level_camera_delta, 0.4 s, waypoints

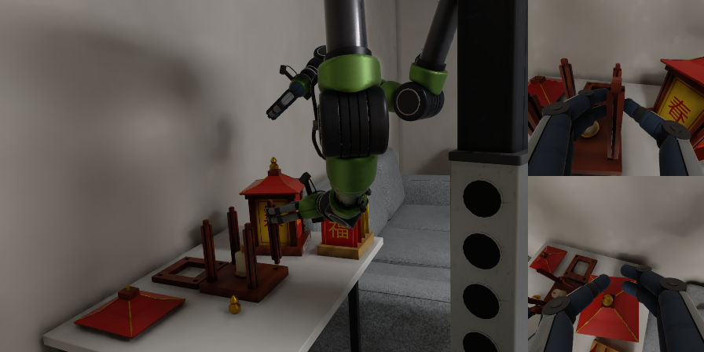R 20 83 1392, -76 64 7, 9 0 100, 13, tips 0 -16 145, 12 14 146, -12 14 146. L 0 318 1118, -86 21 46, 47 0 88, 14, tips 0 15 145, 12 -16 146, -12 -15 146. Base. Camera 1299, -2 19 98, 100 8 0

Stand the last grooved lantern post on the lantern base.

R500500500500500500501t500500500i500500500m500500500 L500508502496491503486t500485494i500513495m500516494 B500500500
